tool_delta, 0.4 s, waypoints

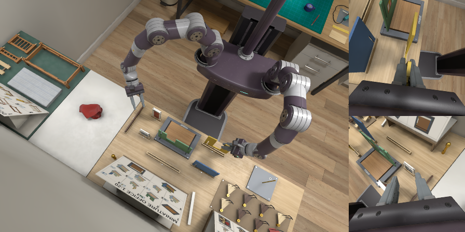R -98 1112 502, 24 71 -66, -94 -1 -35, 40. L 393 1165 294, -53 80 29, 46 -2 89, 10. Base. Camera 1329, 8 92 37, 100 -9 0

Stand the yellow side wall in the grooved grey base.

R500500500 L572469480522472463490
